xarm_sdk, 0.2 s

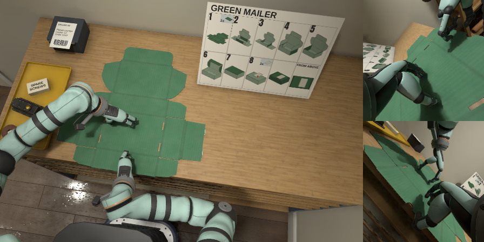R 368 0 16, 20 3 -98, 97 13 21, 25, tips 13 13 90, 13 66 91, 5 36 63. L 511 53 23, 0 2 -100, -7 100 2, 60, tips 13 -3 105, 18 -76 105, 3 -76 105. Base. Camera 214 -200 950, 34 5 -94, 14 -99 0
right.set_servo_cartesian([367.6, 0.3, 16.3, 168.1, -0.3, 97.6])
right.set_gripper_position(268)
right.move_thumb(13.2, 13.2, 90.4)
right.move_index(13.2, 65.9, 91.2)
right.move_middle(5.3, 36.4, 62.7)
left.set_servo_cartesian([511.4, 53.2, 23.2, 178.7, -0.1, -176.2])
left.set_gripper_position(632)
left.move_thumb(12.5, -3.0, 104.6)
left.move_index(17.8, -75.6, 105.2)
left.move_middle(3.3, -75.5, 105.1)
base.move(0.0, 0.0, 0.0)

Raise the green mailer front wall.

right.set_servo_cartesian([367.7, 0.1, 16.3, 168.1, -0.3, 97.6])
right.set_gripper_position(269)
right.move_thumb(13.2, 13.9, 90.0)
right.move_index(13.1, 66.1, 90.7)
right.move_middle(5.4, 36.5, 62.9)
left.set_servo_cartesian([511.5, 53.3, 16.6, 178.7, 0.0, -176.2])
left.set_gripper_position(635)
left.move_thumb(13.1, -2.7, 103.9)
left.move_index(17.7, -76.0, 104.8)
left.move_middle(3.4, -76.1, 105.1)
